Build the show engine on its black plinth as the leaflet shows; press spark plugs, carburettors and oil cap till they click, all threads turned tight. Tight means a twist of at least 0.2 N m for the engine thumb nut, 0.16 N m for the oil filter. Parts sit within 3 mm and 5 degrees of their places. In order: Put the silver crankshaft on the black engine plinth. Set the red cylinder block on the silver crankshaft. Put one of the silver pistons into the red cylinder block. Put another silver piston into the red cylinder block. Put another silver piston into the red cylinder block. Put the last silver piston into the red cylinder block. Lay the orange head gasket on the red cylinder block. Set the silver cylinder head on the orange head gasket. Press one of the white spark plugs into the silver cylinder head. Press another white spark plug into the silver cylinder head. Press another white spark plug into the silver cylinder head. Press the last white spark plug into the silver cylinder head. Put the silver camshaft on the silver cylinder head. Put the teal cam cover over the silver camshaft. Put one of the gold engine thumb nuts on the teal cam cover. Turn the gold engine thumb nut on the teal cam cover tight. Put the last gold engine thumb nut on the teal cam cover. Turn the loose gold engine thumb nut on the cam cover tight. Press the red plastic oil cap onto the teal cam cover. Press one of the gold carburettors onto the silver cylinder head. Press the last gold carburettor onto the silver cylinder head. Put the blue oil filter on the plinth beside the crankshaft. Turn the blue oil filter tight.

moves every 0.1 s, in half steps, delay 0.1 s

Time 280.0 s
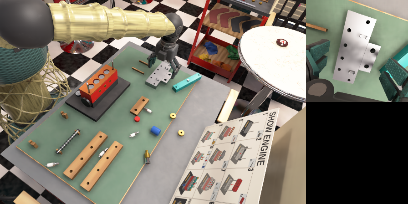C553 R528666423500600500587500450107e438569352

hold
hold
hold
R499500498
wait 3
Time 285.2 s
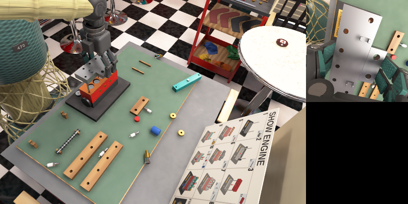C553 R465633388500600500587500450086e385537306

R499500503
R497504503
R497506503
R498508501
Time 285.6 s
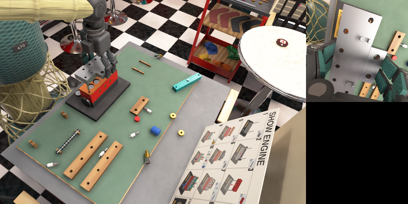C553 R465634388500600500587500450086e385537306

R500510500
R500510500
R500508500
R499506503
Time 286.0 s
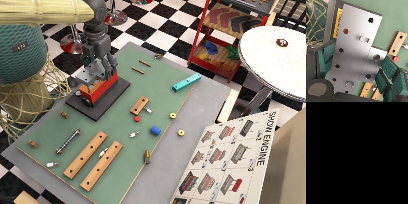C553 R465637388500600500587500450086e386538306

R498504501
hold
hold
hold
R501512502
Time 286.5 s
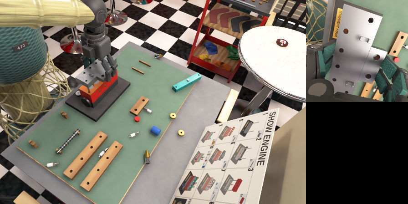C553 R465638388500600500587500450086e387538306

R501528502
R500536500
R498534501
R498524501
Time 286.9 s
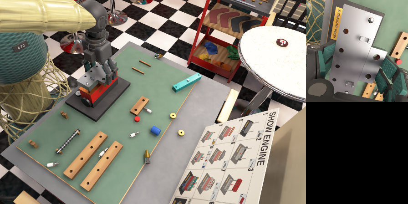C553 R465645388500600500587500450086e390541306

R500514500
hold
hold
hold
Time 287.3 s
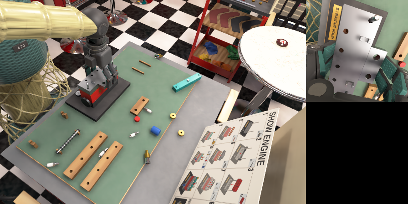C553 R465648388500600500587500450086e391542306

R499500503500500500512
hold
hold
hold
